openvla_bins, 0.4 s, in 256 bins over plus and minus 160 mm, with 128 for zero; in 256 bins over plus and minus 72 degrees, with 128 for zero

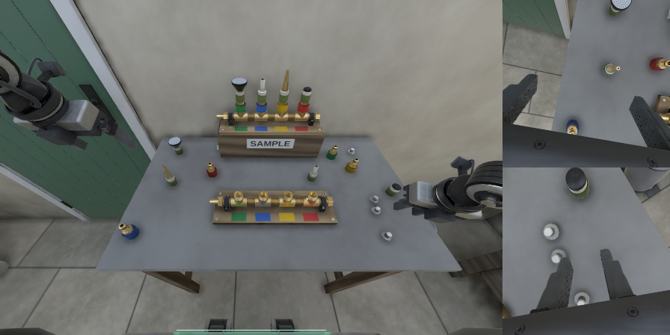R 422 111 470, 11 40 91, 94 27 -23, 34. L -340 -54 408, 0 36 93, 100 0 0, 110. Base. Head 0 49. Camera 495, 0 -66 -75

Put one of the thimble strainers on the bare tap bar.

97 123 133 128 123 122 79 128 128 128 128 128 128 255 128 128 128 128 128
